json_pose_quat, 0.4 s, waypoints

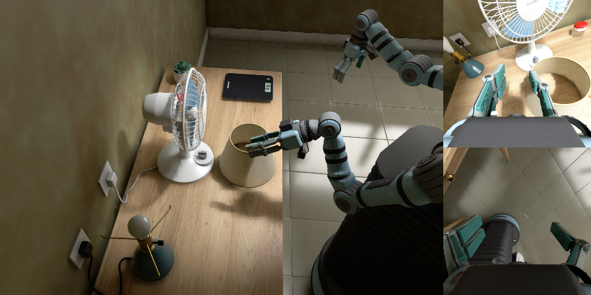R 552 -212 159, 0 0 -100, 0 -100 0, 120. L 478 362 215, 62 62 -48, 58 -78 -25, 46. Camera 0 880 1047, 50 -40 -77, -63 -78 0
{"right": {"position": [0.552, -0.212, 0.159], "rotation": [0.000, 1.000, 0.000, 0.000], "gripper": 0.120}, "left": {"position": [0.478, 0.362, 0.215], "rotation": [0.261, -0.836, -0.209, -0.435], "gripper": 0.046}}

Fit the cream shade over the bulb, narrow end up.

{"left": {"position": [0.489, 0.351, 0.194], "rotation": [0.262, -0.838, -0.202, -0.434]}}
